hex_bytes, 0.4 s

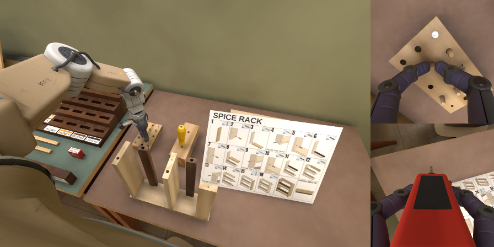R 385 324 54, 0 100 0, -86 0 52, 34, tips 0 -27 145, 0 24 146. L -188 649 498, 0 100 0, -57 0 82, 4, tips 0 11 146, 0 -10 146. Base. Camera 696, 0 74 67, 100 0 0

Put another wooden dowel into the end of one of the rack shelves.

800800800800800800D888008008008008008008007FC7B3800800800FFF8007EC7FB80081A7F4800800800
